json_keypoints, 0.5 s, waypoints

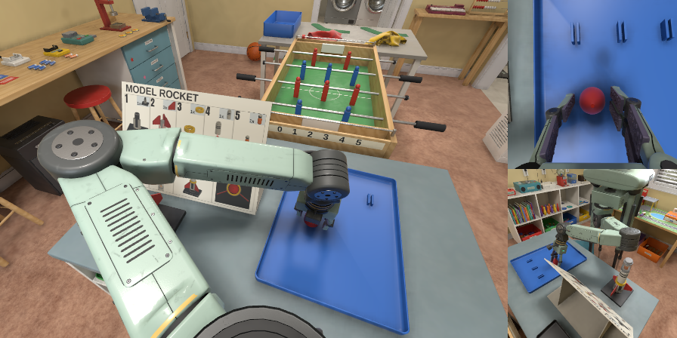R 590 -130 32, 31 -12 -94, -34 -94 0, 58. Base. Head 3 45. Camera 237 5 549, 70 4 -71, 6 -100 0
{"arm": {"points": [552.3, -115.9, 144.7, 603.2, -92.9, 31.5, 576.9, -166.8, 31.8]}, "base": [0.0, 0.0, 0.000], "head": [0.058, 0.787]}

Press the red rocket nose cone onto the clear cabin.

{"arm": {"points": [552.4, -115.9, 144.7, 598.3, -106.6, 31.5, 581.8, -153.1, 31.8]}, "head": [0.056, 0.786]}
